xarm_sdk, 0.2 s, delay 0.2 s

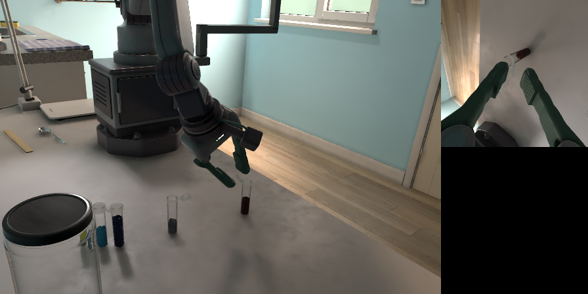R 437 -24 97, -8 55 -83, -5 -84 -55, 19. Camera 868 -379 371, -74 55 -38, 58 81 4
arm.set_servo_cartesian([437.3, -24.2, 96.8, -146.7, 5.1, 0.2])
arm.set_gripper_position(161)

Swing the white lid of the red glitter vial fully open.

arm.set_servo_cartesian([438.3, -13.4, 116.3, -162.0, 5.8, -1.0])
